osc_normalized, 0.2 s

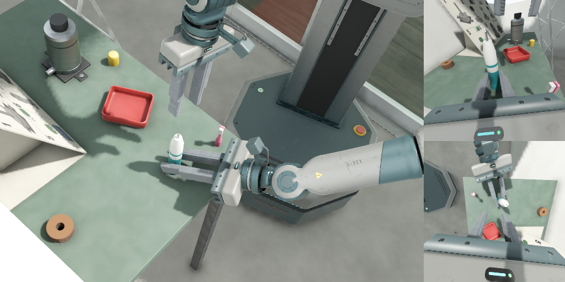R 600 -285 169, 15 0 -99, 89 -43 14, 42. L 653 -281 30, 4 -93 -36, -100 -5 0, 26. Camera 1134 -122 933, -53 -9 -84, -37 92 13

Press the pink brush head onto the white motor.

[-0.116, 0.031, -0.060, -0.114, -0.049, 0.597, 0.35, 0.000, 0.000, 0.000, 0.000, 0.000, 0.000, 1.00]
